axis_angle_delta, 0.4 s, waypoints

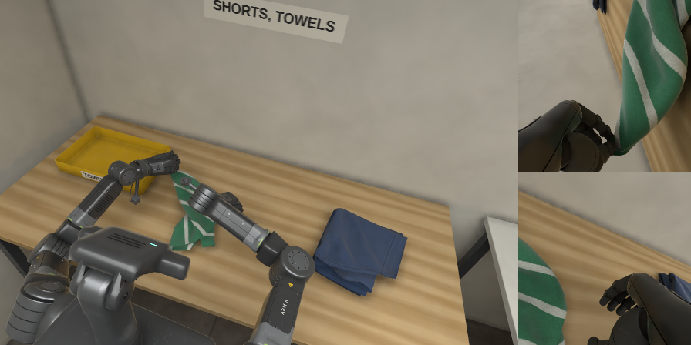R 557 64 117, 4 9 -100, 94 -34 1, 45, tips 15 17 124, 21 77 125, 4 77 125, -13 78 122, -27 80 109. L 687 338 139, 83 26 -49, -36 93 -12, 0, tips 21 -46 122, 23 -59 127, 4 -48 122, -13 -50 122, -28 -51 109. Base. Camera -97 -243 1010, 70 21 -69, 35 -93 8

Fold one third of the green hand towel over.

right position: 0.3 0.4 -0.5; rotation: 0.04 0.30 -0.95 1.5; gripper: 4.6; thumb: 0.0 0.0 0.0; index: 0.0 0.0 0.0; middle: 0.0 0.1 0.0; little: 0.0 0.0 0.0
left position: -0.1 0.3 0.1; rotation: 0.28 -0.19 0.94 0.1; thumb: 0.0 -3.0 -1.9; index: -0.4 2.7 -1.2; middle: 0.1 0.2 -0.2; ring: 0.0 -0.1 0.0; little: 0.0 -0.1 0.0
base: 0.0 0.0 0.0
